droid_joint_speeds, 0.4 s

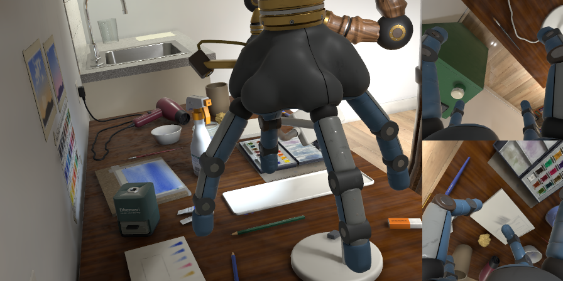R joints 30 -15 -11 130 -3 -115 -19, 391 -336 142, 0 0 -100, 100 -3 0, 60, tips 0 -40 179, 146 0 157, 0 40 179, -146 0 157. L joints 2 62 69 72 -56 -99 24, 680 661 288, 0 0 -100, 0 -100 0, 195, tips 0 110 179, 110 0 179, 0 -110 179, -110 0 179. Torso joints 502. Base. Camera 848 1082 526, -17 -93 -34, -97 22 -12

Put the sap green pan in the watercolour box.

[0.82, -0.08, -0.62, 0.02, -0.20, 0.01, -0.31, 0.69, 0.000, 0.000, 0.000, 0.000, 0.000, 0.000, 0.000, 0.000, 0.000, 0.000, 0.000, 0.000, 0.00, 0.00, 0.00, 0.00, 0.00, 0.00, 0.00, 0.00, 0.000, 0.000, 0.000, 0.000, 0.000, 0.000, 0.000, 0.000, 0.000, 0.000, 0.000, 0.000, 0.002, 0.000, 0.000, 0.000]
